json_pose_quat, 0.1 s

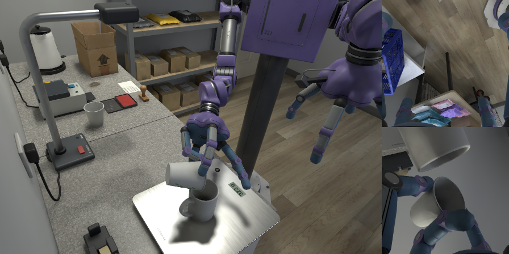R 898 -147 176, 93 12 -35, 29 36 89, 61, tips 0 -39 178, 139 0 161, 0 42 180, 26 0 113. L 760 145 310, -10 14 -99, -42 -90 -8, 195, tips 0 110 179, 110 0 179, 0 -110 179, -110 0 179. Camera 1323 -65 642, -78 -20 -60, -30 95 8
{"right": {"position": [0.898, -0.147, 0.176], "rotation": [0.440, 0.435, 0.698, 0.362], "gripper": 0.061, "thumb": [0.000, -0.039, 0.178], "index": [0.139, 0.000, 0.161], "middle": [0.000, 0.042, 0.180], "ring": [0.026, 0.000, 0.113]}, "left": {"position": [0.760, 0.145, 0.310], "rotation": [0.056, -0.973, 0.214, 0.064], "gripper": 0.195, "thumb": [0.000, 0.110, 0.179], "index": [0.110, 0.000, 0.179], "middle": [0.000, -0.110, 0.179], "ring": [-0.110, 0.000, 0.179]}}

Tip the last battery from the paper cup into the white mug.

{"right": {"position": [0.897, -0.144, 0.175], "rotation": [0.482, 0.384, 0.708, 0.346], "gripper": 0.046, "thumb": [0.000, -0.030, 0.175], "middle": [0.000, 0.029, 0.176]}}
